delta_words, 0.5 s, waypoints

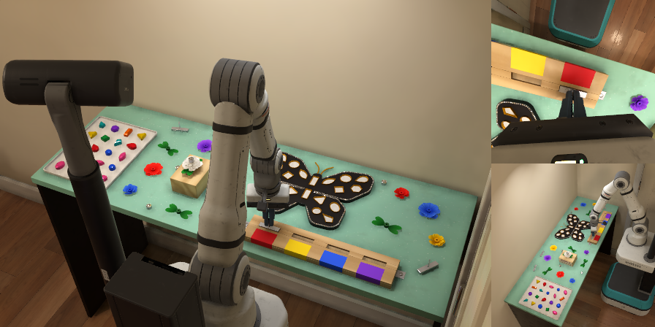R 0 1216 1138, 0 100 0, -100 0 9, 3. Base. Camera 1267, -4 66 75, 100 5 0

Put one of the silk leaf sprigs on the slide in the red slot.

R down 1 tipaway 0 open 11 B500500500
